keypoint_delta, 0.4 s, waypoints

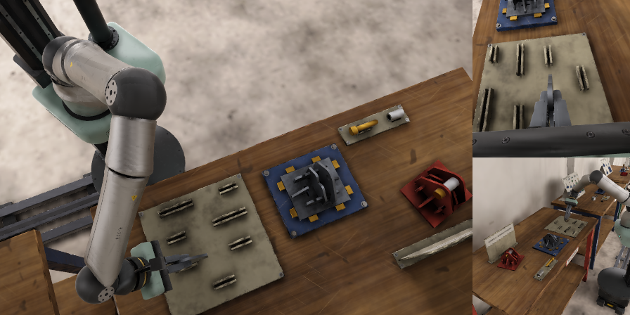R -117 946 85, 65 72 24, 35 0 -94, 6. Camera 1045, 0 94 34, 100 0 0

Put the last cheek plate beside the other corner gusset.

R533475538514500462502500471
